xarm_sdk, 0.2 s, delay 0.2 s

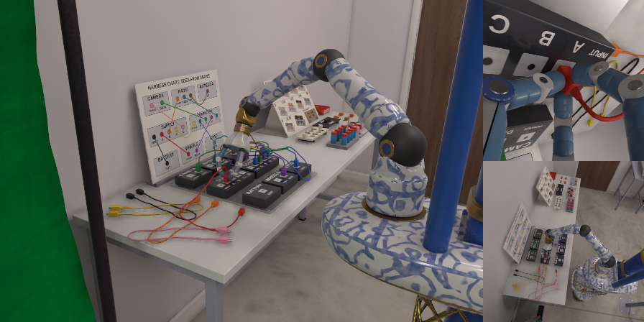R 604 -33 863, 2 53 -85, -1 85 53, 12, tips 0 -7 143, 15 8 146, -15 8 146. Base. Camera -92 1018 1375, 49 -80 -34, -85 -52 0
arm.set_servo_cartesian([604.3, -33.3, 862.6, 147.9, 1.4, 179.9])
arm.set_gripper_position(70)
arm.move_thumb(0.0, -7.4, 143.3)
arm.move_index(14.8, 8.1, 145.9)
arm.move_middle(-15.3, 8.4, 145.7)
base.move(0.0, 0.0, 0.0)

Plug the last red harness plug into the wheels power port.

arm.set_servo_cartesian([604.3, -33.4, 869.5, 148.0, 1.4, 179.9])
arm.set_gripper_position(192)
arm.move_thumb(0.0, -23.1, 146.3)
arm.move_index(21.0, 12.2, 146.8)
arm.move_middle(-21.2, 12.2, 146.7)
